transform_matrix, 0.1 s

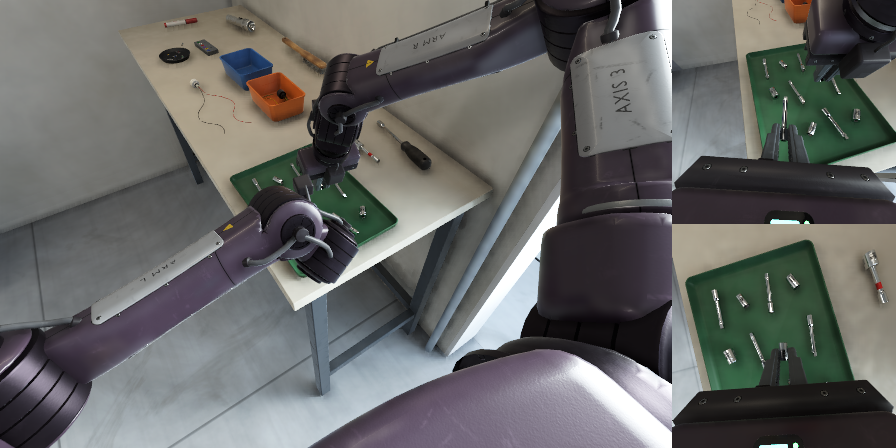R 595 -325 65, 36 -4 -93, -18 -98 -3, 11. L 494 -218 77, 72 -18 -67, -31 -95 -7, 11. Camera 120 -46 577, 54 -36 -76, -55 -83 0
right matrix: 0.918 -0.178 0.355 0.595 -0.175 -0.984 -0.040 -0.325 0.357 -0.026 -0.934 0.065; gripper: 0.011
left matrix: 0.621 -0.311 0.720 0.494 -0.260 -0.948 -0.185 -0.218 0.740 -0.072 -0.669 0.077; gripper: 0.011

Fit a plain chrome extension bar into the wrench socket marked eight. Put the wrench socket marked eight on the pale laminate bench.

right matrix: 0.923 -0.090 0.374 0.592 -0.106 -0.994 0.021 -0.321 0.370 -0.059 -0.927 0.076; gripper: 0.000
left matrix: 0.538 -0.444 0.716 0.503 -0.388 -0.885 -0.258 -0.215 0.748 -0.139 -0.648 0.090; gripper: 0.000
